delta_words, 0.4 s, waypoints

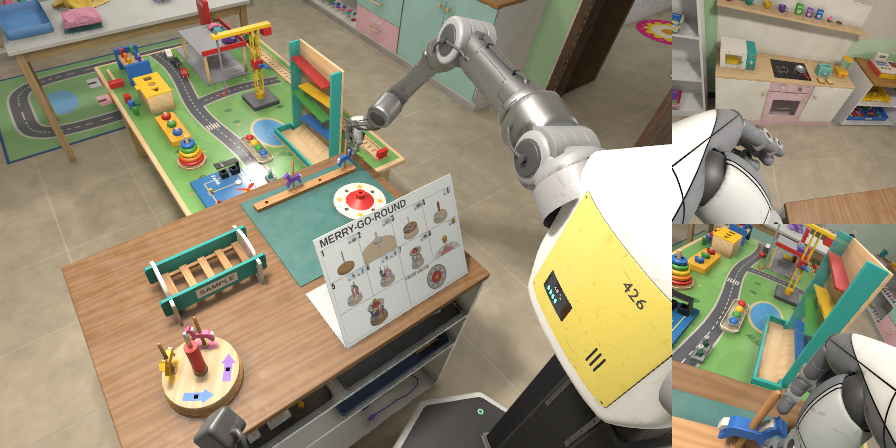R 76 905 1179, -14 99 -6, -35 0 94, 14, tips 15 30 134, 16 72 136, 7 47 80, -11 43 71. L -137 450 108, -24 67 70, 78 -30 56, 104, tips 9 10 133, 25 -112 135, 7 -113 135, -11 -113 131. Base. Camera 1009, 2 73 68, 100 -3 0

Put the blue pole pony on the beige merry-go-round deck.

R down 3 tipaway 0 close 2t500501500i500496499m500500500r500500500 L right 1 tipaway 0 B500500500
